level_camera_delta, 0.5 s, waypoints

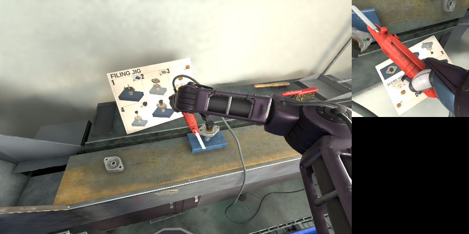R 40 350 444, 40 28 87, -72 68 11, 0, tips 31 47 86, 22 45 98, 5 26 77, -7 24 79, -16 31 77. Base. Head 22 45. Camera 573, 0 71 71, 100 0 0

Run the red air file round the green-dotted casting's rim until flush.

R500499499499500500500t501517485i496491496m500498495r500499499l503496495 B500500500 E500500
